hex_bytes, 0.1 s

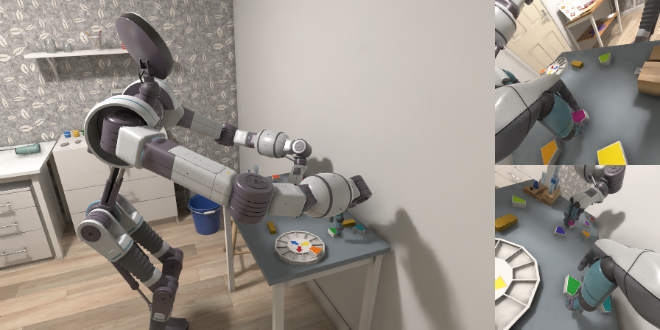R 340 778 1137, 0 100 0, -9 0 100, 46, tips 21 12 154, 22 103 155, 9 54 92. L 202 799 1391, 0 100 0, 26 0 97, 15, tips 21 -33 153, 23 -81 154, 9 -56 79. Base. Camera 828, -1 40 92, 100 3 0

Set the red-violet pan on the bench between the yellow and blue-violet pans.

7F57F2859800800800A268008258008007D7800800800800800800800800800800FFF7F486381B7F27A881E800800800800800800
